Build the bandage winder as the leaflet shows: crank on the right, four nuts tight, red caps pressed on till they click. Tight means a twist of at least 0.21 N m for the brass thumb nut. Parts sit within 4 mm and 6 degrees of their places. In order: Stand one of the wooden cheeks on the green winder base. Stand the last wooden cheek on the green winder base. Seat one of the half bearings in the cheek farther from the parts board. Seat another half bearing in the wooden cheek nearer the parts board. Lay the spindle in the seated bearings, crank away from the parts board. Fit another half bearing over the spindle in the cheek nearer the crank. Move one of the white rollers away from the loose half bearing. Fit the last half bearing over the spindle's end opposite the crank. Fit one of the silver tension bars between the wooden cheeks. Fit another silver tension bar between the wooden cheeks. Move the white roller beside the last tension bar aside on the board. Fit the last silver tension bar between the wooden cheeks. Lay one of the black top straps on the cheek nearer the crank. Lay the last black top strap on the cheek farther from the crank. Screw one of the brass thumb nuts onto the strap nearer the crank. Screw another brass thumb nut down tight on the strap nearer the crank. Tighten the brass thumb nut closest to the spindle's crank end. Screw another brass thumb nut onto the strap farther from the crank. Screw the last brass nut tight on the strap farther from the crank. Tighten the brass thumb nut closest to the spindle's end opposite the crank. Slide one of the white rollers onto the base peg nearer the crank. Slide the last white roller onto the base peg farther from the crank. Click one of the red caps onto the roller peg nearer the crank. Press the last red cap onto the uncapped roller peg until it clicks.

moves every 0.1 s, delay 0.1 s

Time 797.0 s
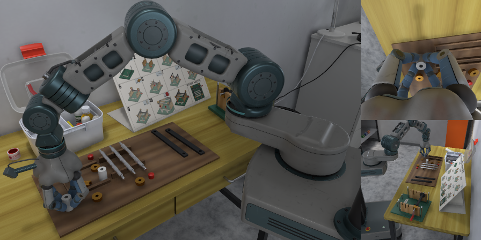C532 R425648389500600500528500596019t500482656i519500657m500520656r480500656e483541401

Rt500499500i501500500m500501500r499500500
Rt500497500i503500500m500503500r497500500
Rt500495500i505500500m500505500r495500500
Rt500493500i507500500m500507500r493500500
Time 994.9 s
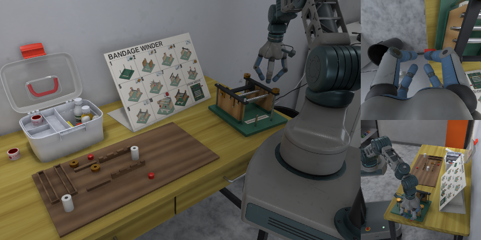C532 R594627545500600500404500528028t500476657i523500656m500523656r476500656e594535479

R489466492499497500500t500498500i502500501m500503501r498500501
R480480485499497500500t500499501i502500501r498500501
R468494476500497500500
R459503470500496500500
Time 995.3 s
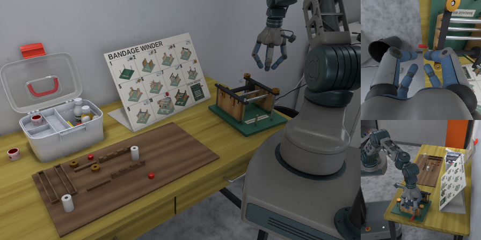C532 R587615541500600500403500524031t500475657i524500657m500524657r475500657e592527473

R454507466499495500500
R451508464499495500500e483489481
R450508463500495500500
R451508463500494500500
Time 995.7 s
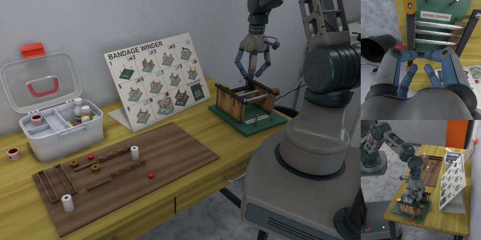C532 R567618526500600500401500517032t500475658i525500657m500525657r475500657e585520465

R451508463499493501500
R451508463499493501500
R451508463499494500500
R450508463499494500500
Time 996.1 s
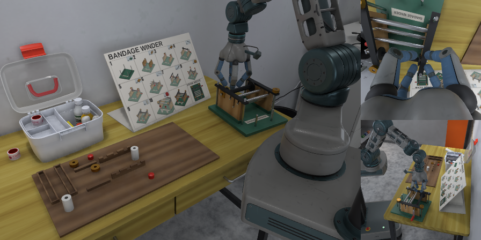C532 R546621510500600500400500507032t500475658i525500657m500525657r475500657e576517458

R450508464500493500500
R452508464500492500500
R452508463500492500500
R451508463499493501500e474504492
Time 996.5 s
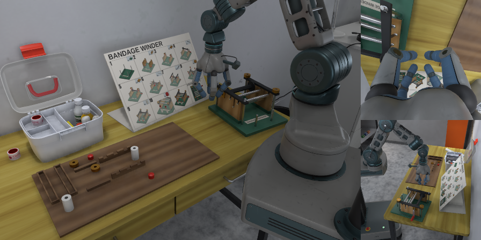C532 R525625495501600501400501497032t500475658i525500657m500525657r475500657e565515453

R451508463499493501500e473505492
R451508464500493500500e470506491
R450508464500493500500
R450508463500493500500
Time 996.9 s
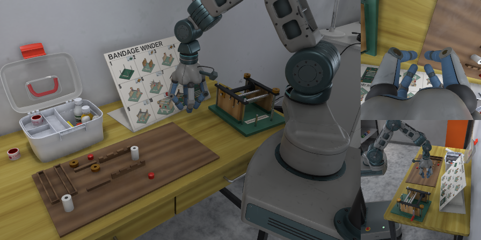C532 R503628479501600500401501486032t500475658i525500657m500525657r475500657e552517450

R451508463500493501500
R451509463500493501500
R451508464500493501500
R451508464500494500500
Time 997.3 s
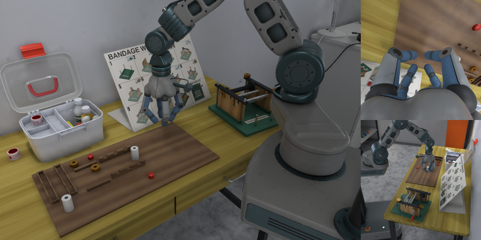C532 R482632463500600500403500476032t500475658i525500657m500525657r475500657e536520445

R451508464500494500500
R451508463500494501500
R451508463500495501500
R452508464500495501500e464520482
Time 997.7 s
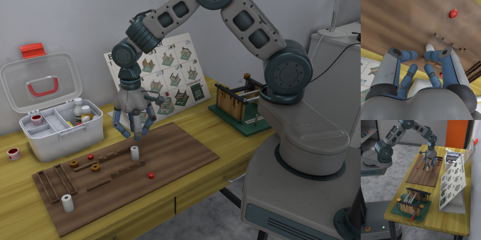C532 R460635448500600500405500468032t500475658i525500657m500525657r475500657e519526438

R452508465500495500500e465521481
R455508466500496501500e465522481
R461509470500497501500
R470509477500497501500
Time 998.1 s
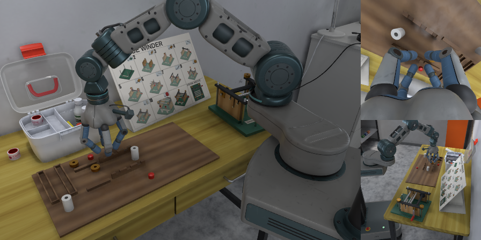C532 R440639433501600500408501462032t500475658i525500657m500525657r475500657e503535430

R482511487
R492513495
R498509499
hold
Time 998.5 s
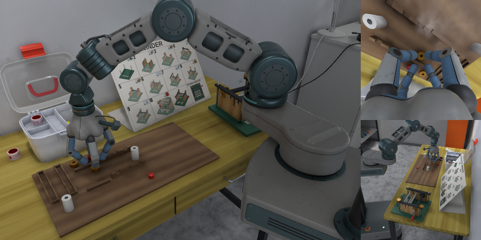C532 R433644428500600500408501460032t500475658i525500657m500525657r475500657e495541426

hold
hold
R501504500t500506499i495500500m500496500r504500500
R501508499
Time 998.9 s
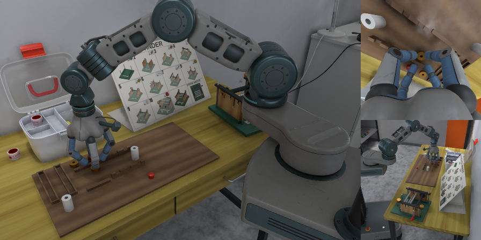C532 R434644428500600500408500460032t500475658i525500657m500525657r475500657e495541426

R501507499t500505500i495500500m500495500r505500500
Rt500504500i495500500m500495500r505500500
R500500500t500504500i495500500m500495500r504500500
Rt500505500i495500500m500495500r505500500
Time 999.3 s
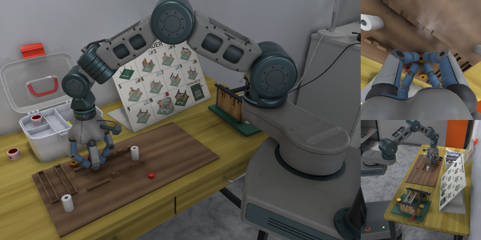C532 R434647428500600500408500460019t500482657i519500657m500520657r480500657e494542426

Rt500504500i495500500m500495500r505500500
Rt500505500i495500500m500495500r505500500
Rt500505500i495500500m500495500r505500500
Rt500505500i495500500m500495500r505500500
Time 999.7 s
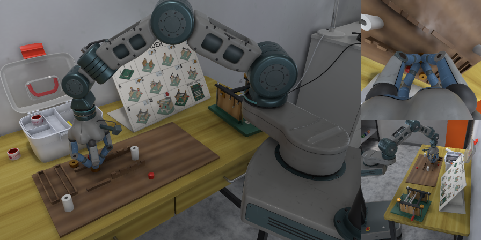C532 R434647428500600500408500460007t500488657i513500658m500514657r486500657e494542426

Rt500505500i494500500m500495500r505500500
Rt500506500i494500500m500494500r506500500
R500502500t500505499i494500499m500493499r507500499
R500505500t500506497i492500496m500493497r507500497
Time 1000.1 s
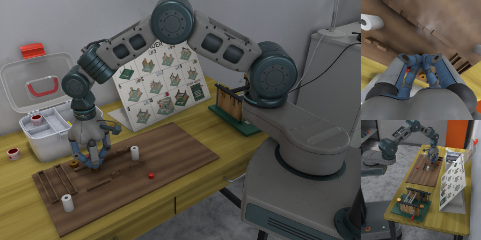C532 R434647428500600500408500460003t500490660i512500660m500512659r488500659e494542426

R500506500t500507496i490500495m500492496r508500496
R500506500t500510495i486500493m500488493r513500493
R500506500m500488494
hold
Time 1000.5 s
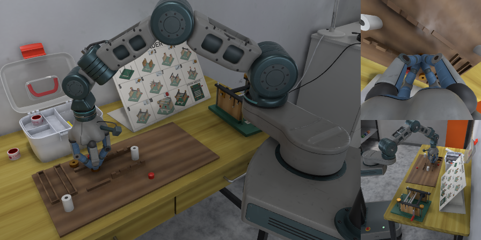C532 R434647428500600500408500460000t500491659i511500659m500510659r488500659e494543426

R501506498
R502506495
R503506491
R504506488
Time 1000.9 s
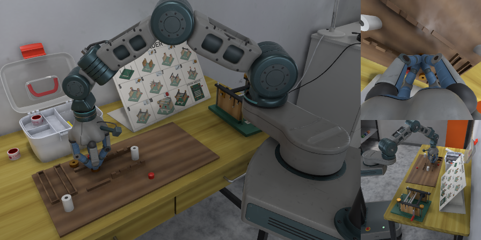C532 R434648427499600501408500461000t500491659i511500659m500510659r488500659e494543426

R504506488
R504506491
R503505494
R502504496
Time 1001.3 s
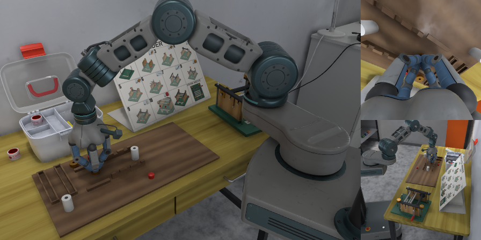C532 R435648424499600501408499460000t500491659i510500659m500510659r488500659e495542424

R502501497
R502499498
R501498499
Ri486500493
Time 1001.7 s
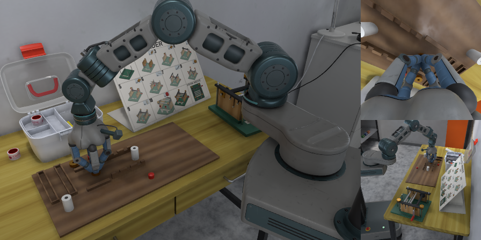C532 R435647423500600500408500460000t500491659i511500660m500510659r489500659e495541423

Rt500510495i485500492m500487493r514500493
Rt500511494i484500491m500486492r515500492
Rt500512494i483500491m500485492r516500492
Rt500513494i481500490m500484491r517500491
R500500500500499500500t500513493r518500490
R500499500500493500500t500504495i490500493m500492494r509500493
R500498500500485500500t500489499i507500497m500508498r493500497
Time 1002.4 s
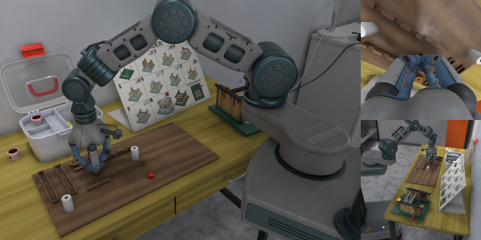C532 R435647423500600500409500459000t500491659i510500660m500510659r489500659e495541424

R500496500500476500500t500484500i520500500m500519500r482500499
R500494500500469500500t500481501i518500499m500518500r483500500
R499494501500468500500t500488500
R499495501500471500500i505500499
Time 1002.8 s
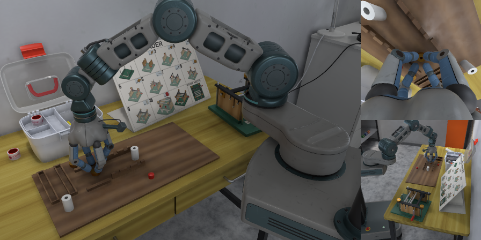C532 R435646423500600500423500437022t500479658i521500658m500520658r479500657e495540424

R500497502500478500500t500499499
R500498501500485500500e503504502
Ri499500500
R500500500500498500500
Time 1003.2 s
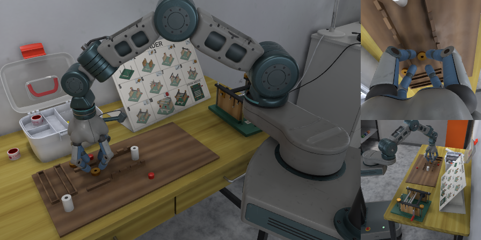C532 R435644424500600500454500411039t500471658i529500658m500529658r471500658e496541424

Rr501500500
hold
R500501500
R500506499
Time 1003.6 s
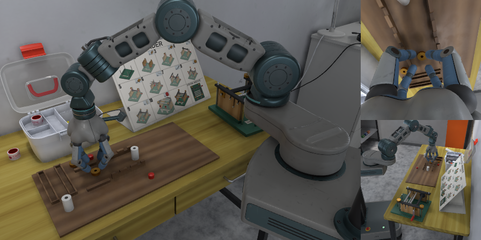C532 R435644424500600500456500410039t500471657i528500657m500529658r472500658e497541425

R501512498
R501514498
R500513499
R500511500
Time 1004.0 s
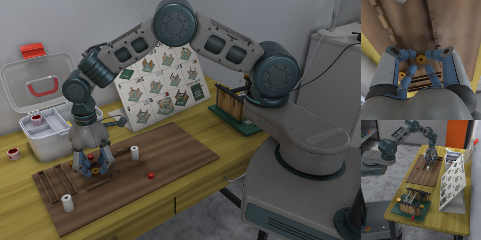C532 R435649423500600500456500410039t500471657i528500657m500529658r472500658e495543424

R500509500
R500505500
hold
Rr499500500
hold
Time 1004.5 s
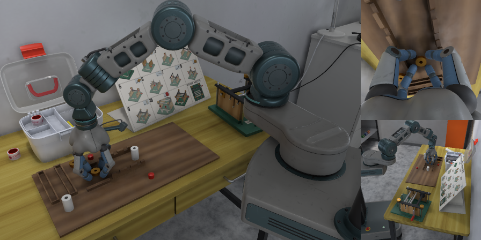C532 R435651423500600500456500410039t500471657i528500657m500529658r472500658e494545424

Rt500505500i495500500m500495500r505500500
hold
Rt500505500i495500500m500495500r505500500
Rt500505500i495500500m500495500r505500500
Rt500503499i495500498m500495498r506500498
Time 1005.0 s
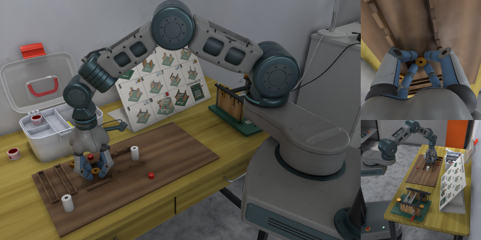C532 R435651423500600500456500410029t500476657i524500657m500524658r477500658e494545424

Rt500507497i489500495m500489495r511500495
Rt500510496i485500493m500485493r515500493
Rt500509496m500487494
hold
